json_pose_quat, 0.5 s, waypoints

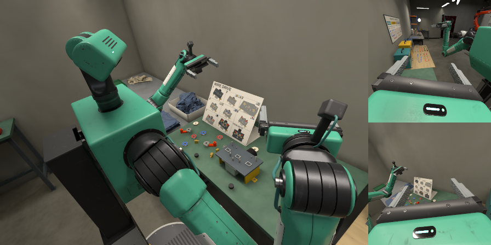R 351 -417 576, 78 63 -7, 62 -78 -8, 110. L 524 107 512, -19 -98 -7, -97 20 -16, 110. Base. Camera -23 -617 851, 38 74 -56, 81 -56 -18
{"right": {"position": [0.351, -0.417, 0.576], "rotation": [0.253, -0.698, -0.217, -0.634], "gripper": 0.110}, "left": {"position": [0.524, 0.107, 0.512], "rotation": [0.487, 0.419, -0.601, 0.475], "gripper": 0.110}, "base": [0.000, 0.000, 0.000]}

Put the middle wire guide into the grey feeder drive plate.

{"right": {"position": [0.353, -0.414, 0.577], "rotation": [0.251, -0.698, -0.218, -0.634]}, "left": {"position": [0.525, 0.111, 0.512], "rotation": [0.488, 0.418, -0.600, 0.476]}, "base": [-0.008, -0.043, -0.019]}
